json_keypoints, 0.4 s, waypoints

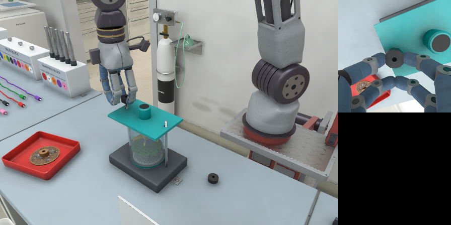R 724 -253 196, -1 0 -100, 30 95 0, 20, tips 18 -18 146, 18 18 146, -18 6 142, -18 -5 142. Base. Camera 1080 207 511, -65 -54 -53, -64 77 0
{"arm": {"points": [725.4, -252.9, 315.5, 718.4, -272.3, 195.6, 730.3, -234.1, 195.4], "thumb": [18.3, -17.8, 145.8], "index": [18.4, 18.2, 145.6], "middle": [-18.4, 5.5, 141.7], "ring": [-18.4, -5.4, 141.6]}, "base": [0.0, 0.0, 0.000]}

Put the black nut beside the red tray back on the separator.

{"arm": {"points": [725.9, -252.9, 301.2, 719.6, -270.2, 181.3, 730.2, -236.1, 181.1], "thumb": [18.3, -18.2, 145.1], "index": [18.4, 18.8, 145.7], "middle": [-18.4, 6.5, 141.9], "ring": [-18.4, -6.4, 141.9]}, "base": [0.0, 0.5, 0.000]}
